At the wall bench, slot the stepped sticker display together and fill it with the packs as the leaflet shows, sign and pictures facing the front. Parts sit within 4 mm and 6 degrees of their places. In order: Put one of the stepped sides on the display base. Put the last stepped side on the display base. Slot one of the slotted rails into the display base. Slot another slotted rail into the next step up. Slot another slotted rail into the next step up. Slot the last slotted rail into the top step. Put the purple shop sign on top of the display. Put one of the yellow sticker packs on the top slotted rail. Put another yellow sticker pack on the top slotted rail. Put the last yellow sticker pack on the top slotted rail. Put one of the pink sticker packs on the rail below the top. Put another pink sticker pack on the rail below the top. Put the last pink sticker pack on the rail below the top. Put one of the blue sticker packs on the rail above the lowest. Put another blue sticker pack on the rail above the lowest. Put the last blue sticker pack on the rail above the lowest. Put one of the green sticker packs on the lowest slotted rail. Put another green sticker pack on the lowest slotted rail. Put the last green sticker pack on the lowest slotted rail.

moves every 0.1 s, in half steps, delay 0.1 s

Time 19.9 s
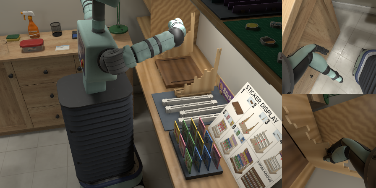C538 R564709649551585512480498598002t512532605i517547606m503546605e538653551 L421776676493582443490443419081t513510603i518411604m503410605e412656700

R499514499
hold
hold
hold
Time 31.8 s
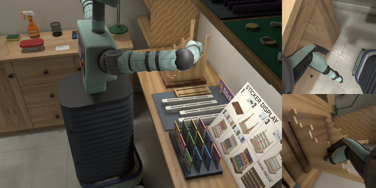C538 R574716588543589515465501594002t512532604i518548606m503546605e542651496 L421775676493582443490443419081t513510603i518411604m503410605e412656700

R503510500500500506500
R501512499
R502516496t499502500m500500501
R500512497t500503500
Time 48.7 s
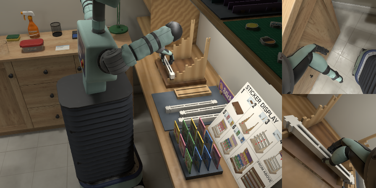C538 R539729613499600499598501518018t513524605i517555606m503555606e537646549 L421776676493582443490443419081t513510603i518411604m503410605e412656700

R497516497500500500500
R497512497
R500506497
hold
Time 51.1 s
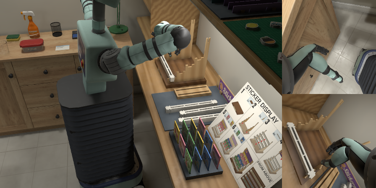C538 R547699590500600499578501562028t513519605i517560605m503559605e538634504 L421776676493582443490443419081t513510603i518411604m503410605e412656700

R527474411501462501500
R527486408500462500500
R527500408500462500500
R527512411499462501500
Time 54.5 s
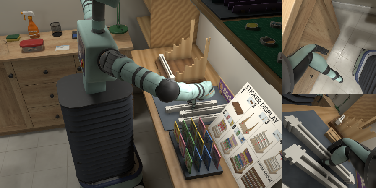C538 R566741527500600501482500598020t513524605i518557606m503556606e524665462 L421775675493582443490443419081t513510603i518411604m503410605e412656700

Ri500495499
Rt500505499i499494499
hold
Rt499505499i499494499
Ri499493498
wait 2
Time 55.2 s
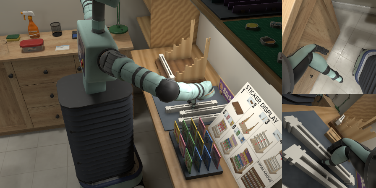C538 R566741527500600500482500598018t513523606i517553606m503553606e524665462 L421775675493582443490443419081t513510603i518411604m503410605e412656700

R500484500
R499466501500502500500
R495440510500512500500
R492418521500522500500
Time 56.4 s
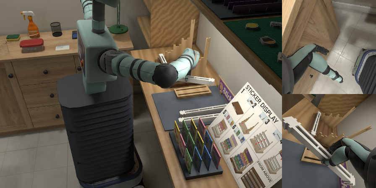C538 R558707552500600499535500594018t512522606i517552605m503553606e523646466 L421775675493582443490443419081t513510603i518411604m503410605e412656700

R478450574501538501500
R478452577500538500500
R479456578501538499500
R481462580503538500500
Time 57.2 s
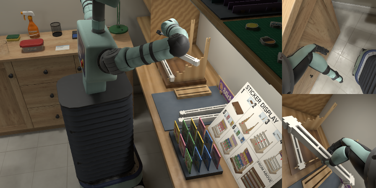C538 R551691588500600499580501560018t512522606i517552605m503553606e537630504 L421775676493582443490443419081t513510603i518411604m503410605e412656700

R500518584501538499500
R504534578501536499500e496494620
R507550570503536500500
R507564561503536500500
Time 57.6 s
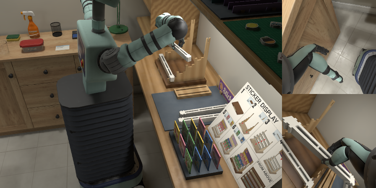C538 R551695605500600499592500538018t512522606i517552605m503553606e537628524 L421776676493582443490443419081t513510603i518411604m503410605e412656700

R505578544500528500500
R502582526500516500500
R501564507503508500500
R500540497
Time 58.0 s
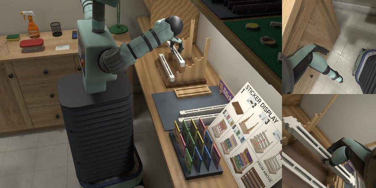C538 R552711616500600499598500519018t512522606i517552605m503552606e536636543 L421776676493582443490443419081t513510603i518411604m503410605e412656700

R499518496
hold
hold
hold
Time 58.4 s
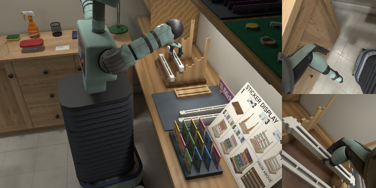C538 R552717616500600500598500517018t512522606i517552605m503553606e537640545 L421775675493582443490443419081t513510603i518411604m503410605e412656700

hold
hold
hold
hold
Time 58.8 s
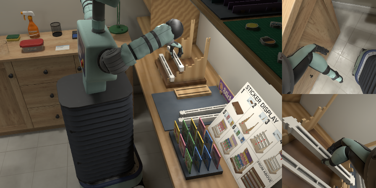C538 R552717616500600500598500517018t512522606i517552605m503553606e537640545 L421776676493582443490443419081t513510603i518411604m503410605e412656700

R499496496
hold
hold
R499500496500500503500
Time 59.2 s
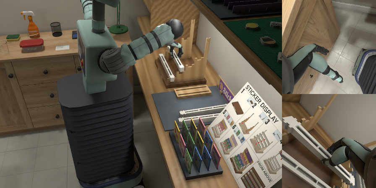C538 R552717616500600500598500518018t512522606i517552605m503553606e537640545 L421776676493582443490443419081t513510603i518411604m503410605e412656700

R499502499498500504500
R499504499498500507500
R499508499498500507500
R500512497
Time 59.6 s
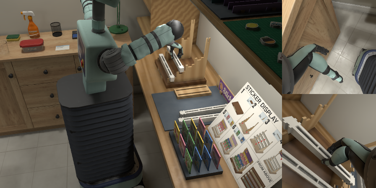C538 R552719616495600499598505517018t512522606i517552605m503553606e537641545 L421776676493582443490443419081t513510603i518411604m503410605e412656700

R499516496
R497516497
R497512497
R499506499
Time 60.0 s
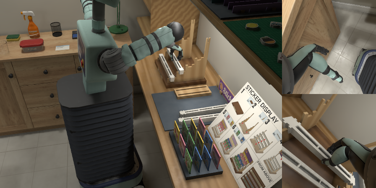C538 R552723616495600498598505517018t512522606i517552605m503552606e538643545 L421776676493582443490443419081t513510603i518411604m503410605e412656700

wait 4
Rt500503499i501500500m500498499
Rt500501500i500500501m500500501
Rt500499500i500501500m500501500
Rt500499500i499501500m500502500
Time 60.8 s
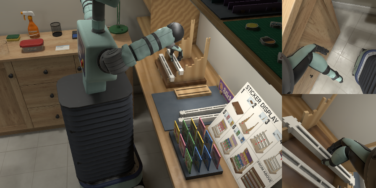C538 R552723616495600498598505518020t512520606i517553606m503553606e538644545 L421776676493582443490443419081t513510603i518411604m503410605e412656700

Rt500498499i500502499m500503499
Rt500497500i500503500m500503500
Rt501495500i500507500m500507500
Rt501497500i501506500
Rt501500499m500504500
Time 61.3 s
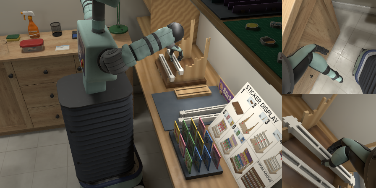C538 R552723616495600498598505518030t512516605i517558606m503559606e538644546 L421776676493582443490443419081t513510603i518411604m503410605e412656700

hold
hold
Rt500501500
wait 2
R499490496
R499476496
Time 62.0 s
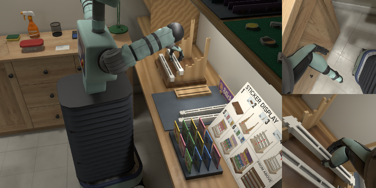C538 R552723616495600498598505517031t513518605i518561605m503561606e538644545 L421776676493582443490443419081t513510603i518411604m503410605e412656700

R499460496500498500500
R499448490500496500500
R507442472500488500500
R517444444500476500500
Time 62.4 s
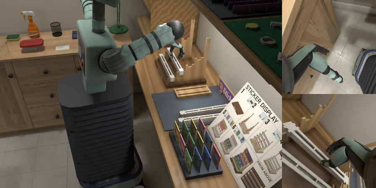C538 R553716615495600499598505519031t513518605i518561605m503561606e537639543 L421776676493582443490443419081t513510603i518411604m503410605e412656700

R522452423503468500500
R525464415503464500500
R525476415500462500500
R525482415500462500500
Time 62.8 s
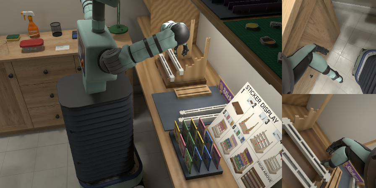C538 R558705598496600499590504544031t513518605i518561605m503561606e541637514 L421775675493582443490443419081t513510603i518411604m503410605e412656700

R525488415500462500500
R525494415500462500500
R524500413501462499500
R525504412501462499500
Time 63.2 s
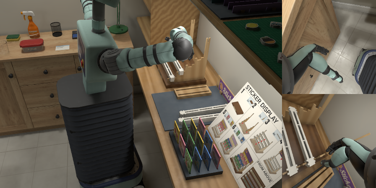C538 R564704580497600498573503568031t513518605i518561605m503561606e537642490 L421776676493582443490443419081t513510603i518411604m503410605e412656700

R525508412500462500500
R525514415500460500500
R525520418500460500500
R525522418501462499500
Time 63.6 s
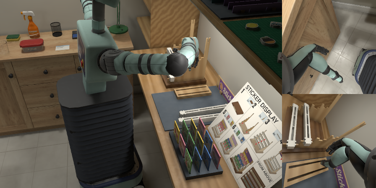C538 R569706564498600498553503585031t513518605i518561605m503561606e532647477 L421775675493582443490443419081t513510603i518411604m503410605e412656700

R523526419501462499500
R522530420500460500500
R522534420500460500500
R522538423501462499500e494526487
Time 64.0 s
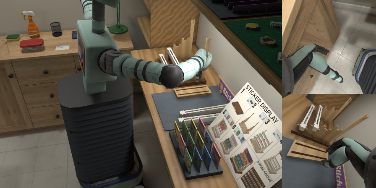C538 R575713544498600499523501597031t513518605i518561605m503561606e526655466 L421775675493582443490443419081t513510603i518411604m503410605e412656700

R520540424501462499500e502524496
R522542426500460497500
R520548427500464497500
R519554431500468500500
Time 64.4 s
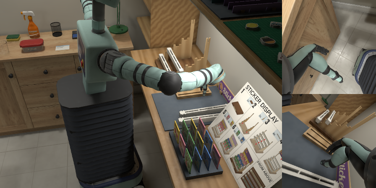C538 R580723527500600500494500600031t513518605i518561605m503561606e526662465 L421775675493582443490443419081t513510603i518411604m503410605e412656700

R514552447500476500500
R507542475499488499500e505538506
R499526493e500532500
R496510498
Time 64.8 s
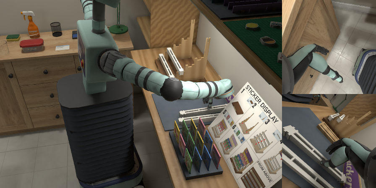C538 R583734518499600501479499598031t513518605i518561605m503561606e528670466 L421775675493582443490443419081t513510603i518411604m503410605e412656700

hold
R499496501
hold
hold
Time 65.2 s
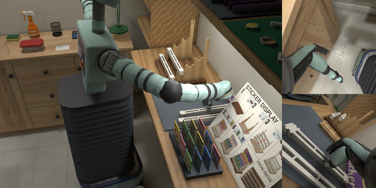C538 R583735518500600500480500598031t513518605i518561605m503561606e528670466 L421775675493582443490443419081t513510603i518411604m503410605e412656700

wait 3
R499498501
hold
hold
R497496500
hold
R499504499
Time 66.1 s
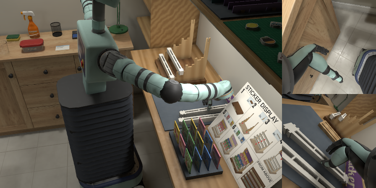C538 R583735518500600500480500598031t513518605i518561605m503561606e528670467 L421775675493582443490443419081t513510603i518411604m503410605e412656700

R499516499e503522503
R497524500
R499526499
R499520499
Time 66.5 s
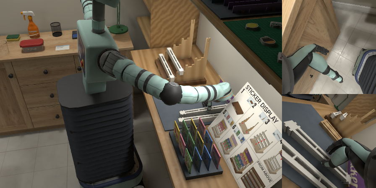C538 R583738518500600500480500598031t513518605i518561605m503561606e528673467 L421775675493582443490443419081t513510603i518411604m503410605e412656700

R497508500
hold
hold
hold
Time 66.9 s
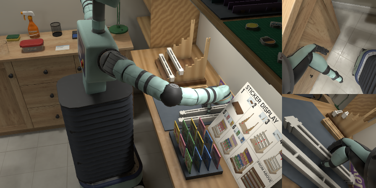C538 R583741518500600500480500598031t513518605i518561605m503561606e528675467 L421775675493582443490443419081t513510603i518411604m503410605e412656700

Rt501508500i500497501m500496501
hold
Ri500496500m500495500
Rt500504500i500494499m500494499
Rt500505499i500494499m501494498
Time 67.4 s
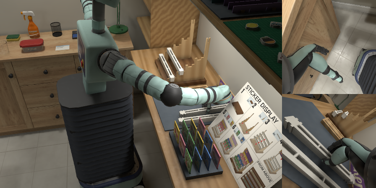C538 R583741518500600500480500598021t514524605i518558606m503557606e528675467 L421775675493582443490443419081t513510603i518411604m503410605e412656700

Rt500506499m501494498
Ri500495499m501493497
Rt499507498i500494499
hold
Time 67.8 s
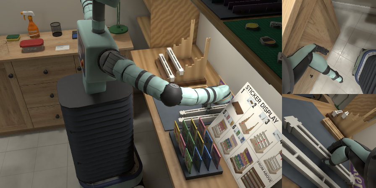C538 R583741519500600500480500598018t514524605i518555606m504555606e528675467 L421775675493582443490443419081t513510603i518411604m503410605e412656700

Rt499508498i500494499m499494498
Rt499510498i500493498
hold
R499494499
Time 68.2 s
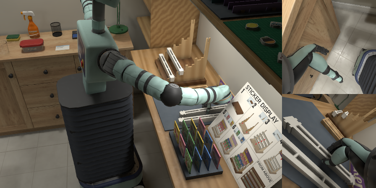C538 R583741519500600500480500598018t513523605i518553606m503553605e528675467 L421775675493582443490443419081t513510603i518411604m503410605e412656700

R499484499
R496470504501502499500
R486452523501510499500
R473440544501518501500
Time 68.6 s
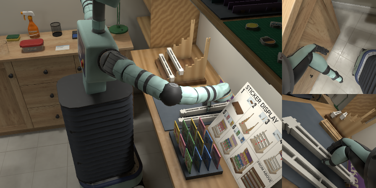C538 R582735521500600500483500599018t512522605i518552606m503553605e527671465 L421775675493582443490443419081t513510603i518411604m503410605e412656700

R465440559501528501500
R462446568500534500500
R460450569500536500500
R462452568501536501500
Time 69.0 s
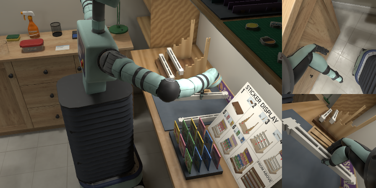C538 R574724535500600500507500600018t512522605i518552606m503553605e524663463 L421775675493582443490443419081t513510603i518411604m503410605e412656700

R464452571501536501500
R464454571501538501500
R464454573503538500500e515466522 Le500502500
R464454573503536500500
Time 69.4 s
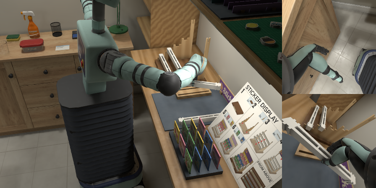C538 R567716549500600500532500595018t512522605i518552606m503553605e525658464 L421775675493582443490443419081t513510603i518411604m503410605e412656700

R467456574501536501500
R471458575500538500500
R472458577500538500500
R474462578501538501500
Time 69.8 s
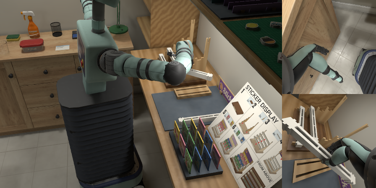C538 R560705568500600500560500580018t512522605i518552606m503553605e533651477 L421775675493582443490443419081t513510603i518411604m503410605e412656700

R478464580501538501500
R482466581501538499500
R486470583501538499500
R491474585500536500500
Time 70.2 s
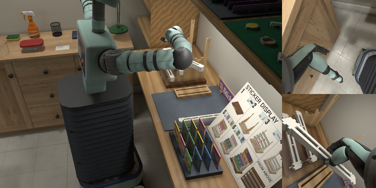C538 R557699584500600500578500563018t512522605i518552606m503553605e540647491 L421775675493582443490443419081t513510603i518411604m503410605e412656700

R499480585500536500500
R507488585503538500500
R520498584503538500500
R530510581501536499500
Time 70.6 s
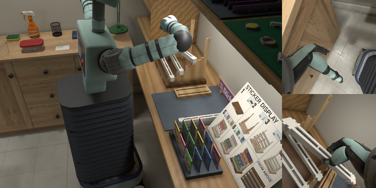C538 R558696604500600500592500538018t512522605i518552606m503553605e542641517 L421776676493582443490443419081t513510603i518411604m503410605e412656700

R534526567501530499500
R532536552501522499500
R520538528501514499500
R508532506
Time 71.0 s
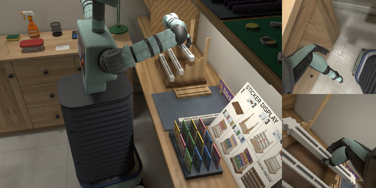C538 R565704618500600500598500518018t512522605i518552606m503553605e540645540 L421776676493582443490443419081t513510603i518411604m503410605e412656700

R502516496
R499502496
hold
hold
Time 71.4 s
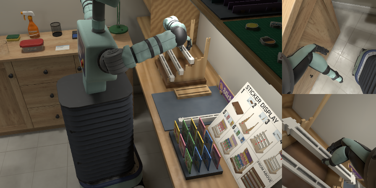C538 R565706618500600500598500518018t512522605i518552606m503553605e541646540 L421775675493582443490443419081t513510603i518411604m503410605e412656700

hold
R499502499501502504500
R499506499
R500508497501502507500
R500510497501504507500
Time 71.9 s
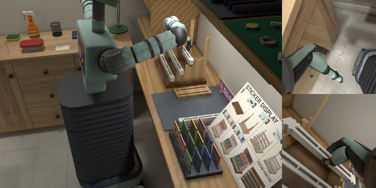C538 R565708619498600501599502517018t512522605i518552606m503553605e541648540 L421776676493582443490443419081t513510603i518411604m503410605e412656700

R499512499
R497516497
R497516497
R497512497
